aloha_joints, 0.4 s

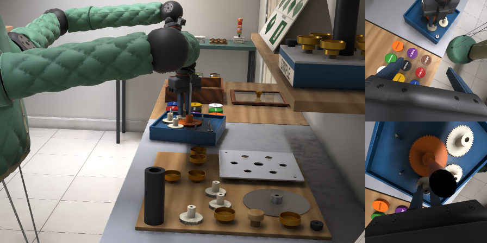R joints 101 -11 -99 82 -78 80 -37, 621 395 65, 0 0 -100, -79 -61 0, 17. L joints 46 99 -36 109 124 -83 -61, 571 606 200, 12 -47 -87, -97 -25 0, 110. Torso joints 529. Base. Camera 712 -1442 547, -5 96 -27, 100 6 3
[0.797, 1.721, -0.628, 1.907, 2.162, -1.447, -1.069, 1.00, 1.763, -0.184, -1.727, 1.439, -1.361, 1.399, -0.640, 0.15, 0.529, 0.000, 0.000, 0.000]

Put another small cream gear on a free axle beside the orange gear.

[0.797, 1.721, -0.628, 1.907, 2.162, -1.447, -1.069, 1.00, 1.761, -0.182, -1.726, 1.441, -1.362, 1.395, -0.640, 0.34, 0.529, 0.000, 0.000, 0.000]
